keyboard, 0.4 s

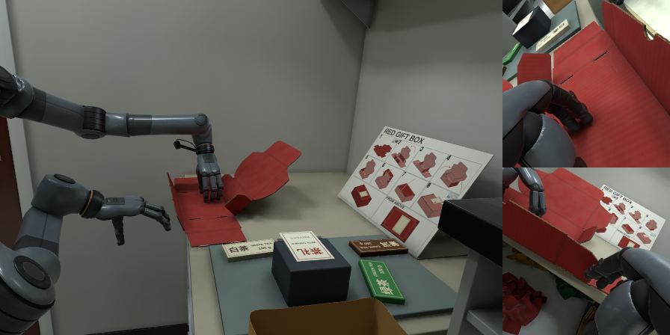R -257 393 748, 30 91 30, 87 -39 30, 96, tips 17 -13 122, 29 106 123, 6 107 125, -18 107 121. L -137 396 1034, 0 100 -1, -43 1 90, 61, tips 16 -9 123, 27 -86 125, 6 -86 124, -16 -87 121. Base. Camera 1275, 1 27 96, 100 -5 0

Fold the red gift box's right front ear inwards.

R> d11 w4 i1 q1
